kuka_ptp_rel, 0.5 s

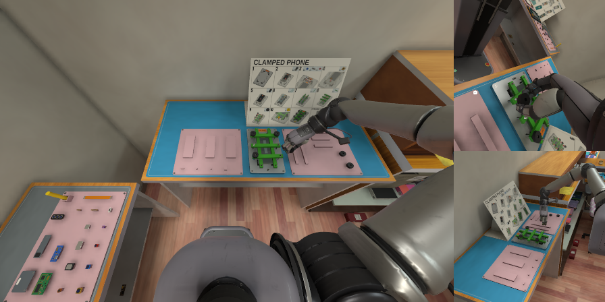R joints 137 52 13 94 -18 -63 -116, 429 -250 101, 4 1 -100, -28 96 0, 18, tips 13 23 104, 21 54 105, 5 53 105, -9 36 47. Torso joints 830. Base. Head 0 59. Camera 119 -2 602, 52 0 -86, 0 -100 0

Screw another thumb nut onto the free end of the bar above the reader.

PTP_REL {A1 -5.91, A2 -1.42, A3 2.17, A4 -0.69, A5 0.18, A6 3.13, A7 -2.15}
GRIP(3.2)
